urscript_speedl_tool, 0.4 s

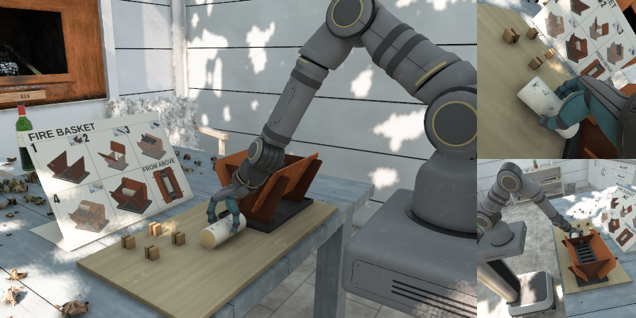R -35 396 827, 0 100 0, -81 0 58, 47, tips 13 10 104, 18 70 105, 3 69 105. Base. Camera 443, 0 27 96, 100 0 0

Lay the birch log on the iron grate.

speedl(in_tool([-0.001, 0.000, 0.003, 0.00, 0.00, 0.00]), a=5)
rq_move(162)
set_thumb([0.001, 0.025, -0.004])
set_index([-0.001, -0.019, -0.002])
set_middle([0.000, -0.006, -0.002])
set_base([0.000, 0.000, 0.000])
